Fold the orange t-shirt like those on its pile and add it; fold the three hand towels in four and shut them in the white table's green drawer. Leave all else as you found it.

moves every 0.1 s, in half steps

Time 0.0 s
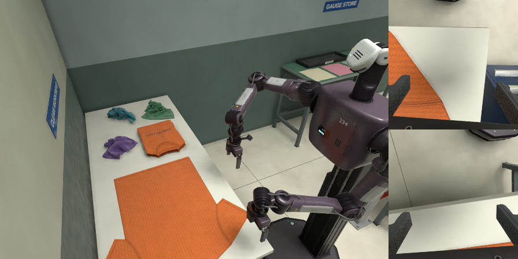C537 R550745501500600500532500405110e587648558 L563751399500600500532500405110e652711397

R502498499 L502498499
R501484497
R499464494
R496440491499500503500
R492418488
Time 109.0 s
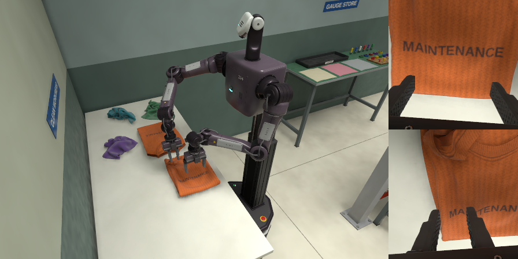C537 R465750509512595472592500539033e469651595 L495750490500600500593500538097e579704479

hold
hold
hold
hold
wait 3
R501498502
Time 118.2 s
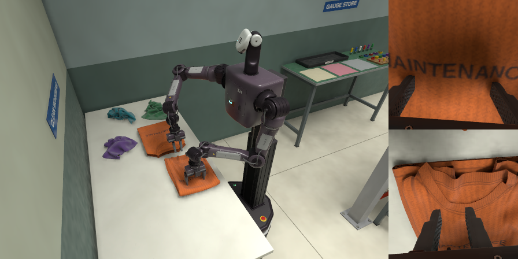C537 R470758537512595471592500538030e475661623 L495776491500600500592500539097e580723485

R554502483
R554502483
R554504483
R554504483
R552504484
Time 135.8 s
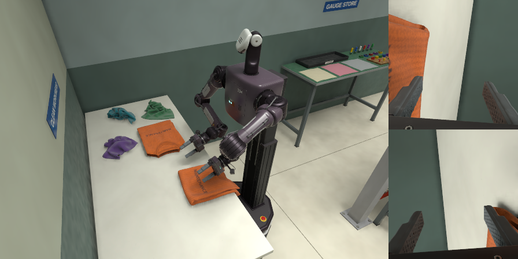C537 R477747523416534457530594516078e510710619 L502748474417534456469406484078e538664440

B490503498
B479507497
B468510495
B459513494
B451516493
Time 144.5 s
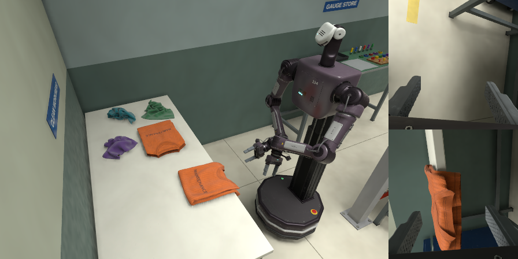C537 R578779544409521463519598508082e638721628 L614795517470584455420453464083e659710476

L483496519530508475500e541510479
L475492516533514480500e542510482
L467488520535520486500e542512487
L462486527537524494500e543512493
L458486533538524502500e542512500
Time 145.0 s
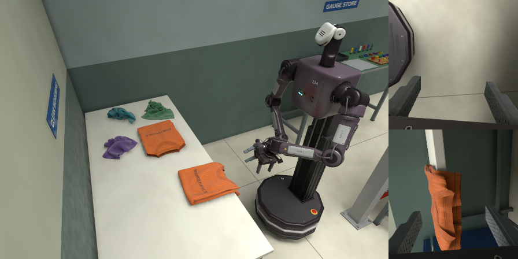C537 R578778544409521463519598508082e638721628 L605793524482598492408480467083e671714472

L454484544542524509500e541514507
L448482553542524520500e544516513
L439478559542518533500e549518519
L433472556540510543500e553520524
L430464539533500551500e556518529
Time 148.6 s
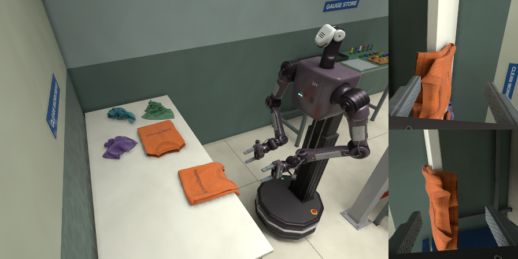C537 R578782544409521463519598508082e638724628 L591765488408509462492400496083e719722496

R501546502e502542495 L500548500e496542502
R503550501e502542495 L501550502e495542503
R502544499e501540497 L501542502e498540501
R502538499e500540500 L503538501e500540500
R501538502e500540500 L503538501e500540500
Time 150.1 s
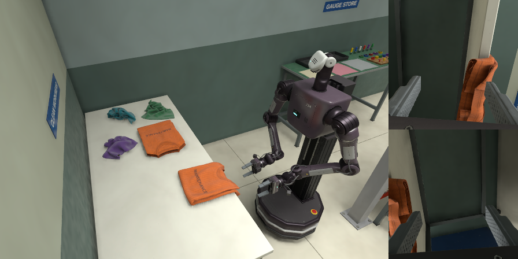C537 R578816544409521463519598508082e638758627 L591798487408509462492400496083e718756496

R503514501e498524505 L503514501e503524496
R501504502
hold
hold
L500500500
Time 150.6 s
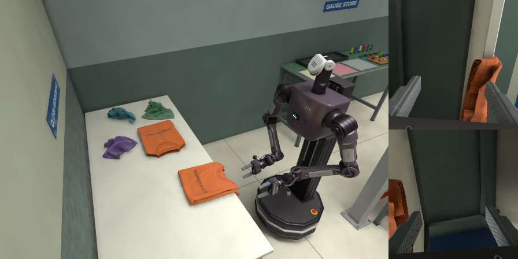C537 R578818544409521463519598508082e638761628 L591801488408509462492400496083e719759495

hold
R496494497499500503503 L496498502499500503503
R488484493497500508500 L488494503496500506500
R474472486494500516509 L476488505493500512508
R459460479489500523500 L464484504491500519500
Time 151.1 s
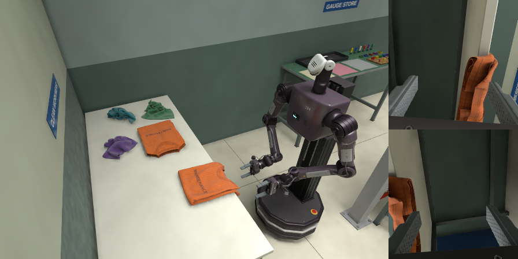C537 R574814541408512463511599505091e637761626 L587799488408501462499400500091e716760497

R452450474487500528512e496508464 L458482504490500522506
R452448474489500529500e508510461 L458480504490500522500
R455450475489498527505e514508458 L459480506490500522505
R455450475487498528500e508506452 L459480506490500522500
R455450475488500530506e500504443 L459480506491500524506
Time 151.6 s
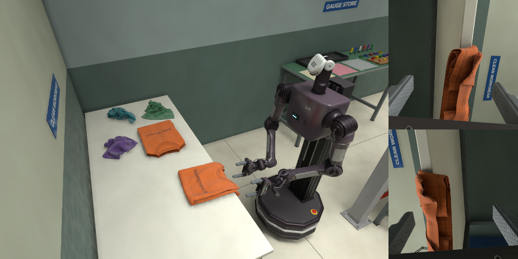C537 R560800534409482462483598493107e638763615 L575794489410478462520402509107e701764502

R455450475489500529500e496502435 L458480504491500524500
R459454477490500525503e493496437 L462482504490500520500
R470464483491500519500e495496447 L471486505492500515500
R483476488495500513500e498496463 L483490506496500511500
R496488495
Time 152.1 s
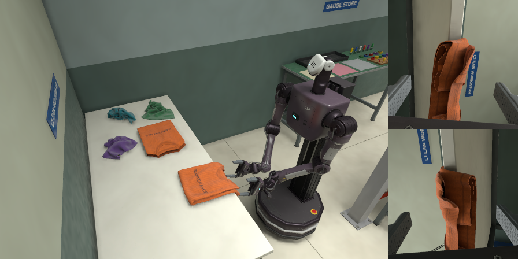C537 R551791529414463464466593486110e637763600 L567791490415462464535407515108e685764508

hold
hold
hold
R495498498498500501500 L495498498
R487496495 L489494494
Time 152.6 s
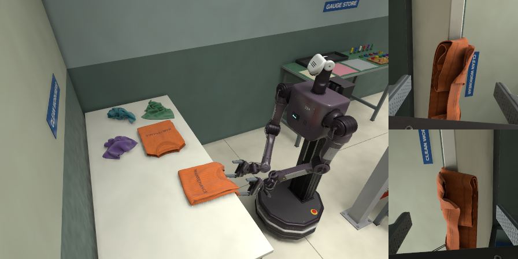C537 R551791529414462464465593486110e637763599 L567791490415462464535407515108e685764509

R479492492499500503500 L482492491499500503500
R476490491498500505500 L478490490497500504500
R475490490 L473488490497502504500
R475488490497500504500 L475488490500502504500
R473486490 L477488489500500504500
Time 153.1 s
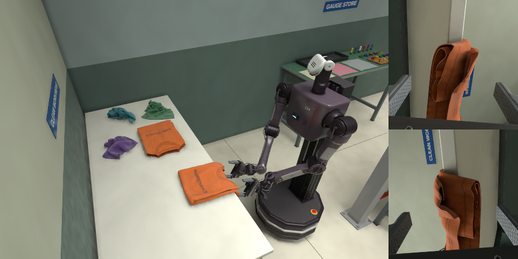C537 R543788526416459465462591484110e633761592 L559788487416459465538409516108e678763508

R478488490499500503500 L478488490
R487492495 L487492495
Re505500497
R498496501e511504506 L500496500
R490492498e502500499 L489492496
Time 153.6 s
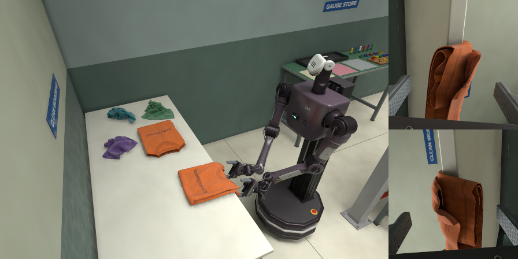C537 R540787524416458465461591483110e633760589 L556787486416458465539409516108e675762508

R479490492500500500497e489496490 L478490490
R473488489e484492485 L473488489
R475486490500500500494 L475486490500500500496
R481480491 L480480490
R487478495500500500496 L486478493499500498492
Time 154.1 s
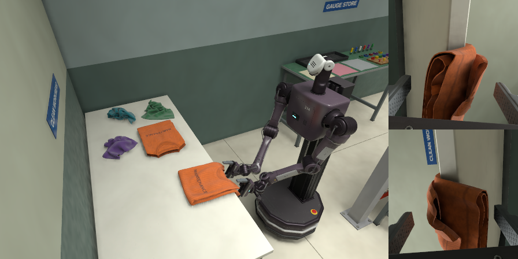C537 R533783522416458466461591483100e630759587 L549783483416458465539409516108e669761507

R496472500501500497500 L496474497501500497500
R506472504504500494492 L508474503502500495492
R517478508505500491500 L519476509503500492492
R520480510504500489492 L522480510506500489500
R513480505508500483500 L513482505508500483492
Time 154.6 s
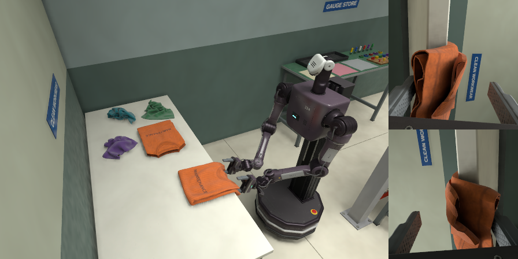C537 R536777523413466464469594487084e630762601 L552777484413467464531406513085e679763501

R504480500510498478492 L503480501510500478500
R499482498507498481500 L497482499507500481492
R497486499504500489492 L496486500506500489500
R497492499502500495500 L497492499502500495493
R500496500
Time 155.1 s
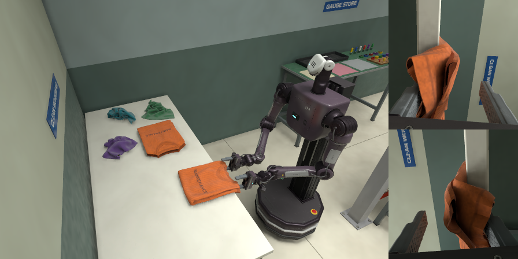C537 R535774522410479462481598491068e630762611 L551774484409480463519402508069e685764497

L502498499
hold
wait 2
R500496500503500496495 L500496500503500496494
R499494498505500491500 L500494500505500491500
R495494498507500486494 L497496499507500486494
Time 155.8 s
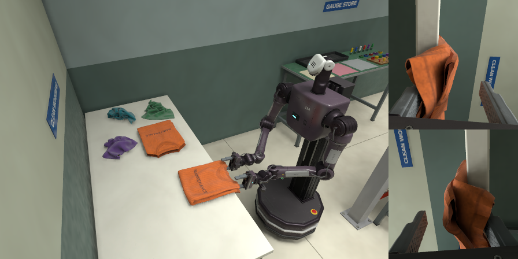C537 R535774522409483462484598493068e629762612 L551774484409483462516401507068e686764496

R492498497509500481500 L492498497509498481500
R489502496510500480500 L489504494510498480494
R491508495508500483494 L489508496508500483500
R495514498505500487500 L495514498505500487494
R500516500503500492494 L500514500503500492500
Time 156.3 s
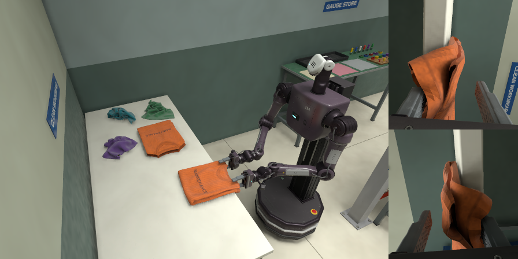C537 R532776521408501462500600500056e628761614 L548776483408501461499400500057e685764495

R503512501502500495500 L503512501503500496494
R503508501501500497494 L503508501501500497500
L503504501501500497494
R502500499500500500494
L502498499500500500494
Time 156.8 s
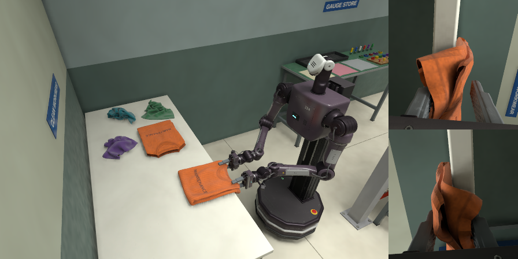C537 R532778521408503462503600501038e628761614 L548778483408504461496400498045e686764496

R501498502500500500494
R501498502 L500498500500500500494
R503498501500500500494
L503498501501500502492
R502498499500500500492 L503498501
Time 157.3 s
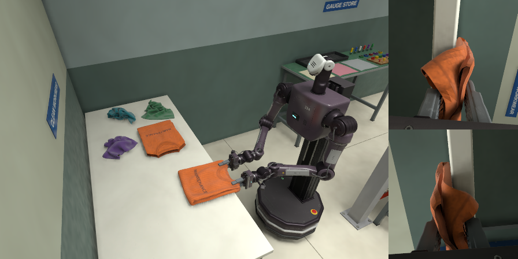C537 R532778521408503462503600501026e628761614 L548778483408504461496400498026e685764496

L503498501498500501492
R501498502500500500492
L502498499500500500493
R503500501500500500495
L500500500500500500495
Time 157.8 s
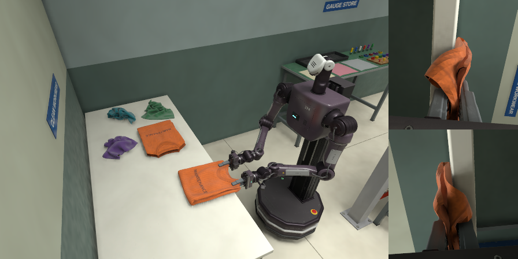C537 R532778521408503462503600501011e628761614 L548778483408503461497400498012e685764495

L501500502
hold
R500500500502500499496
L502500499500500500497
hold
R503500501500500500500 L503500501500500500497
hold
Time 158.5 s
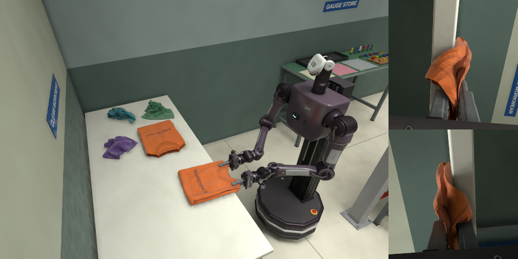C537 R532778521408503462502600501010e628761614 L548778483408503461497400499009e685764496

R500496500501500497500 L500494500501500497497
R497484499503500492500 L497482499503502492500
R494466496504500489500 L494466496504502489497
R489448494506500489500 L489450494504500489497
R484438494507500486500 L484438494506500489497
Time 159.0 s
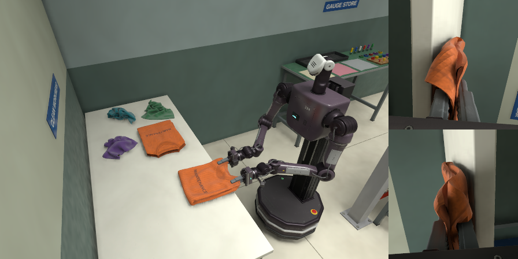C537 R530770520408512462511599505010e626761615 L546770482408512462489401496009e685763494

R481436493506500484500 L481434493507500486497
R479436492506500484500 L481434491506500484497
R480436490507500486500 L478434490507500486497
R478434490507500486500 L478436490507500486500
R477436489507500486500 L478438490505500487497
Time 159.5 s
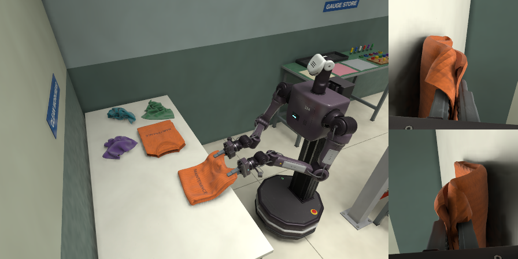C537 R524754518411526463524597510010e619758611 L541754479411526463476403490009e675761493

R475436490505500487500 L476438491506500489497
R475438490505500487500 L475438490506500489497
R475438490505500487500 L474438488505500487497
R473440489506500489500 L473438489506500489500
R470442488505500491500 L470440488504500489497
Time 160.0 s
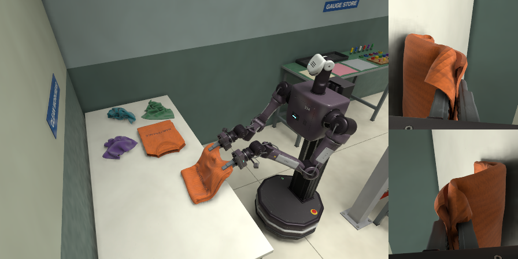C537 R517738515415538465535592515010e609753601 L533738476414537465465407486009e659756491

R467442487503500492500 L467442487505500491497
R465442486503500492500 L466442485503500492497
R464444484503500492500 L464444484503500492497
R466450485503500492500 L464450484503500492497
R473462489502500495500 L473462489504500494497
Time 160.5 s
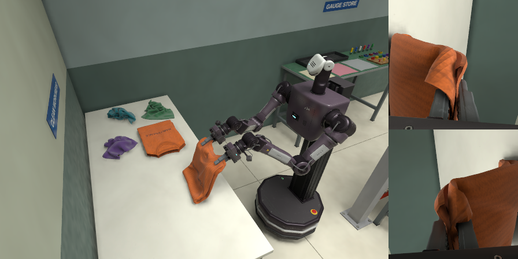C537 R505722510418546466543589518010e601743589 L521722471418546466457411483009e643745490

R481474493503500496500 L483474492503500496497
R494488496501500497500 L495486498500500500497
L501496502500500500497
L503498501500500500497
L503498501500500500497
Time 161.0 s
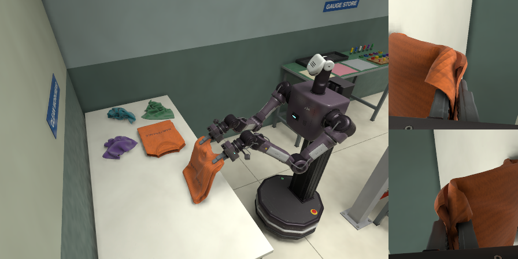C537 R504720509419548466544588518010e599740586 L520720471418547466456412482009e640741490

hold
L503498501500500500497
L504498500500500500497
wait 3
R503494501 L503496501
R503486501e500488496 L503486501e495488509
R503474501e502476495 L503474501500500500497e495474509
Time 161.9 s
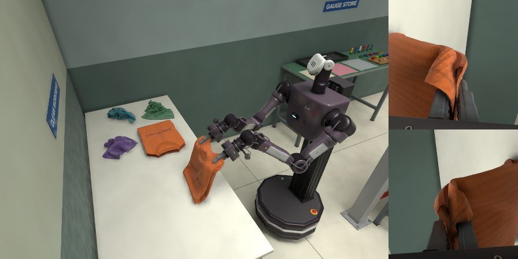C537 R503718509419547466544588518010e599740586 L520718471418547467456412482009e640741491

R504462503e502464495 L503462501e496462506
R504454503e500456496 L504454500e496456502
R503446501e496452495 L504446500e493450499
R503450501e497454495 L503450501e494454501
R503456501e500458496 L502456499e495456503
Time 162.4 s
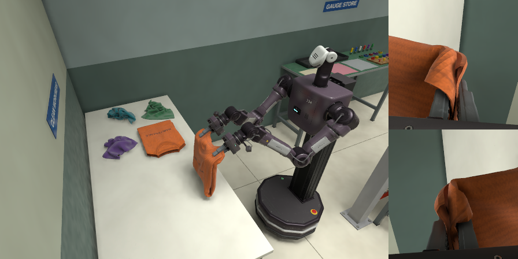C537 R504707509419548466544588518010e598728585 L520707471418547466456412482009e639730491

R503458501e500458496 L502458499e497458504
R503456501e500458496 L503456501e497456504
R503456501e500458496 L504456503e497456504
R503460501e500458496 L504460503e497458504
R503460501e500460496 L504460500e497458504
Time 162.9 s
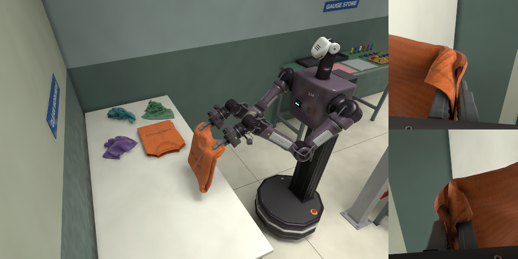C537 R504695509419548466544588518010e598717585 L520695471418547466456412482009e639718491

R503460501e500460496 L504460498e497458504
R503458501e500458496 L503458501e496458502
R503458501e500458496 L503458501e496458502
R503458501e500460496 L503458501e497458504
R503460501e500460496 L503460501e497458504
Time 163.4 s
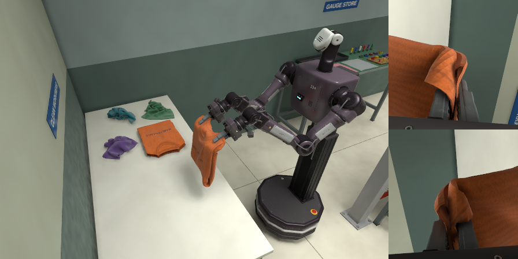C537 R503684509419547466544588518010e598706585 L520684471418547467456412482009e639708491

R503460501e500460496 L503460501e497458504
R503466501e503462496 L504464500e500460504
R503476501e505468497 L504474500e501466506
R504488503e504482498 L503488501e501480506
hold
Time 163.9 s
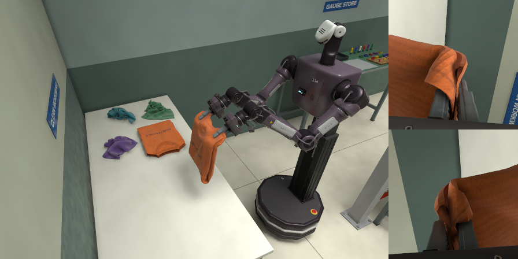C537 R504678509419547466544588518010e599698586 L520678471418547466456412482009e640699491

R503498501
hold
hold
hold
hold
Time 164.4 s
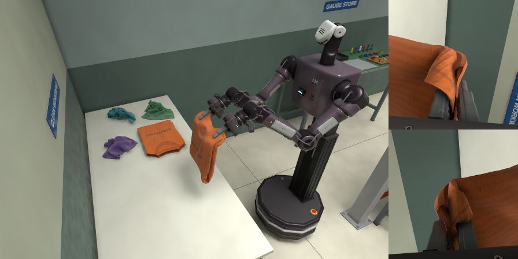C537 R504678509419547466544588518010e599698586 L520678471418547466456412482009e640699491

B501501499
B504502495
B508505489
B513508482
B518511476
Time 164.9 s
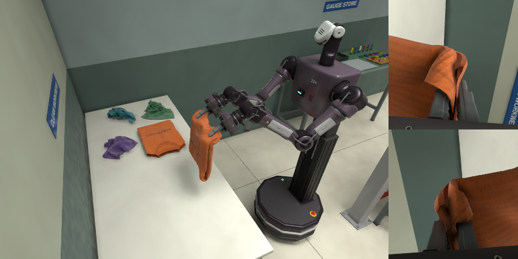C537 R499678513417547470544588517010e597698585 L513677474417547470456412484009e635699490

B522514470
B526517465
B530519459
B534520455
L503498501500500500497 B537522450
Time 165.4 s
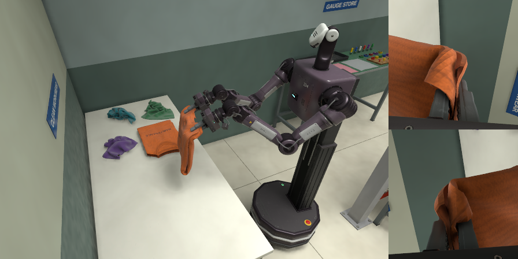C537 R481677527414547483546588510010e590698584 L490677486413547483454412491009e614699484

L501500502500500500497 B540523447
L503498501500500500497 B543525443
L503498501500500500497 B545526440
L503498501500500500497 B547527438
L504498500500500500497 B548528436
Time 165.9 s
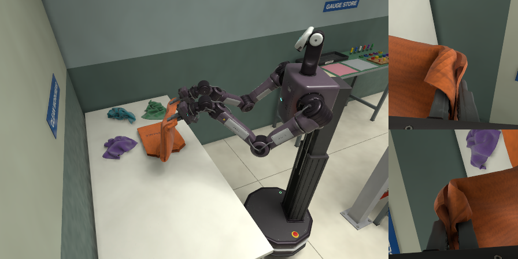C537 R460678552412548503548588499010e579698583 L459678511412547503453412501009e581699480

L503496501500500500497 B549528435
L503498501498500501497 B549528434
L504496503498500501497 B549528435
L505498502499500498497 B548528436
L504496500500500500497 B547527437
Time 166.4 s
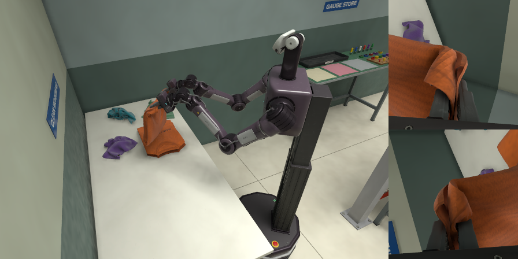C537 R444678586416548524546588487010e567698586 L433678545415547524454412513009e543699486

L504496500500500500497 B546526439
L505498502498500501497 B544525442
L505496502498500501497 B541524445
L504498500500500500497 B538523448
L506496499500502500497 B535521452
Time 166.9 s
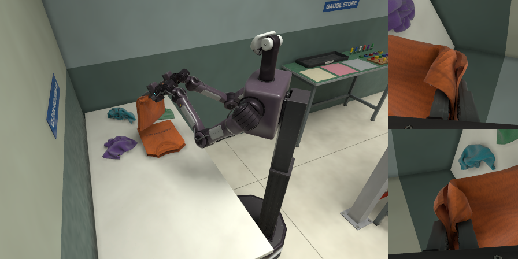C537 R437678617423548542542588478010e557698591 L417678580423547542458412522009e511699498

L505496497500502500497 B532519457
L504496498500500500497 B528517462
L504498500500500500497 B524515468
L504498500499500503497 B520513474
L505496497499500503497 B515510479
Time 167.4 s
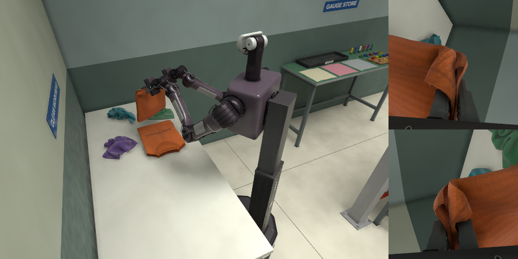C537 R436678636429548551539588473010e552698595 L412678602428547552462412528009e494699509

L505496496500500500497 B510507485
B506504492
L506496499500500500497
hold
hold
